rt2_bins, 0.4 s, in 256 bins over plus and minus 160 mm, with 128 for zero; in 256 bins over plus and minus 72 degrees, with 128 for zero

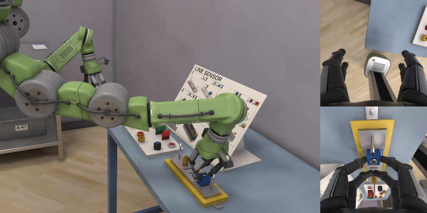R 639 -303 62, -5 31 -95, -99 -13 1, 24, tips 19 -19 146, 18 21 147, -18 5 142, -18 -7 142. L 406 336 107, 19 -10 -98, 28 -95 15, 126, tips 18 74 147, 18 -74 147, -18 -74 147, -18 74 147. Base. Camera 231 -1022 598, 31 87 -38, 95 -31 6

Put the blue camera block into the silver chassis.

0 128 128 127 128 128 128 237 128 128 128 128 128 128 128 128 128 128 128 128 128 128 128 128 128 128 0 128 128 128 128 128 128 128 128 128 128 128 128 128 128 128
